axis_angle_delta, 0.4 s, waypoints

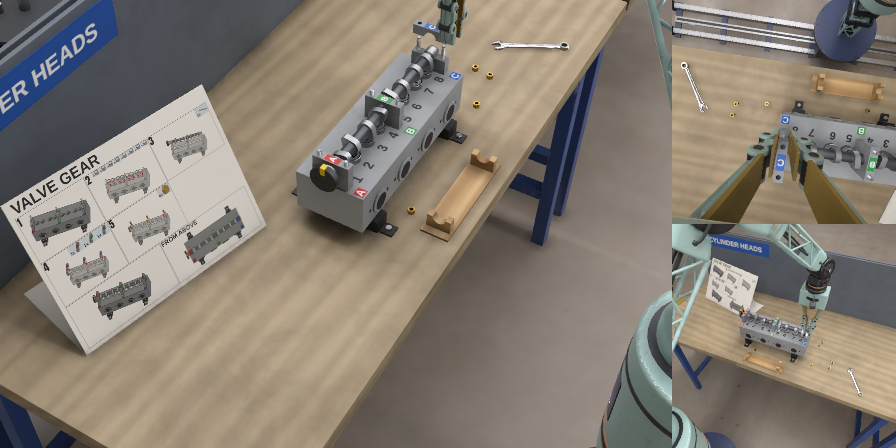R 696 -392 229, -1 0 -100, -1 100 0, 17. Camera 59 1106 1438, 35 -58 -74, -86 -51 0

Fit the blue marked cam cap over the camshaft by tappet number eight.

position: 0.0 0.1 -0.3; rotation: -0.63 -0.17 0.76 0.2; gripper: 0.0
